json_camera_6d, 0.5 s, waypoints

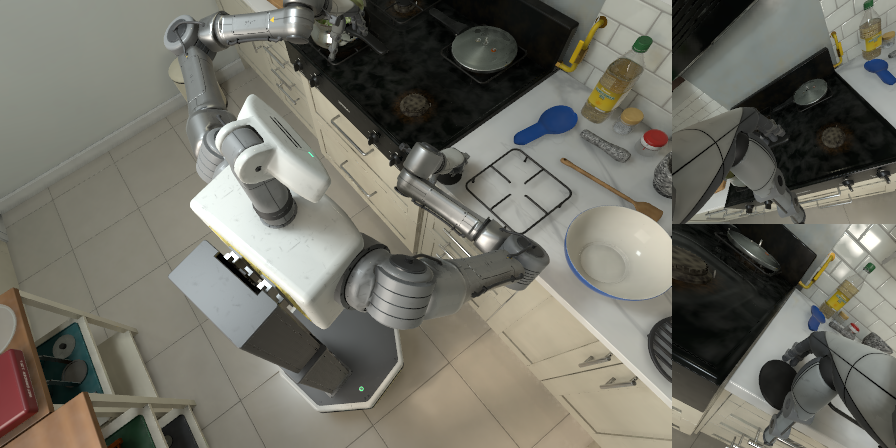R 340 -157 1207, 17 41 90, 82 -56 10, 99, tips 9 -6 134, 25 109 136, 7 109 135, -11 44 71. L 33 -488 1048, 13 44 89, -65 72 -26, 104, tips 9 10 133, 25 -112 135, 6 -113 135, -11 -113 131. Base. Camera 1975, -13 -43 -89
{"right": {"position": [0.340, -0.157, 1.207], "rotation": [-0.547, -0.719, 0.429, 0.820, -0.563, 0.103], "gripper": 0.099, "thumb": [0.009, -0.006, 0.134], "index": [0.025, 0.109, 0.136], "middle": [0.007, 0.109, 0.135], "ring": [-0.011, 0.044, 0.071]}, "left": {"position": [0.033, -0.488, 1.048], "rotation": [0.753, 0.542, -0.373, -0.646, 0.718, -0.259], "gripper": 0.104, "thumb": [0.009, 0.010, 0.133], "index": [0.025, -0.112, 0.135], "middle": [0.006, -0.113, 0.135], "ring": [-0.011, -0.113, 0.131]}, "base": [0.000, 0.000, 0.000]}

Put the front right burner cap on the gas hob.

{"right": {"position": [0.331, -0.150, 1.208], "rotation": [-0.549, -0.720, 0.425, 0.812, -0.580, 0.066], "gripper": 0.099, "thumb": [0.009, -0.006, 0.134], "index": [0.025, 0.109, 0.135], "middle": [0.007, 0.109, 0.135], "ring": [-0.010, 0.044, 0.072]}, "left": {"position": [0.033, -0.488, 1.048], "rotation": [0.753, 0.542, -0.373, -0.646, 0.718, -0.259], "gripper": 0.104, "thumb": [0.009, 0.010, 0.133], "index": [0.025, -0.112, 0.135], "middle": [0.006, -0.113, 0.135], "ring": [-0.011, -0.113, 0.131]}, "base": [0.000, 0.000, 0.000]}
